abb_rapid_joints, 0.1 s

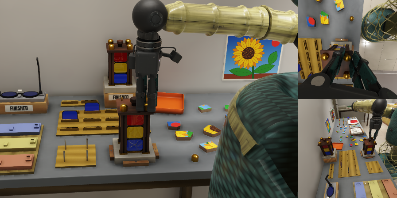R joints 103 10 99 109 106 96 -152, 521 199 977, 0 0 -100, -95 30 0, 25. Torso joints 481. Base. Camera -481 383 1426, 90 -17 -40, -17 -98 3
MoveAbsJ [102.7,10.0,98.6,108.9,105.5,95.9,-151.9], vmax, fine, tool0;
g_MoveTo 24.5;
Set_torso [481.5];
Set_base [0.0,0.0,0.0];

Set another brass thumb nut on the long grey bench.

MoveAbsJ [103.8,10.0,98.8,108.5,106.6,96.1,-148.1], vmax, fine, tool0;
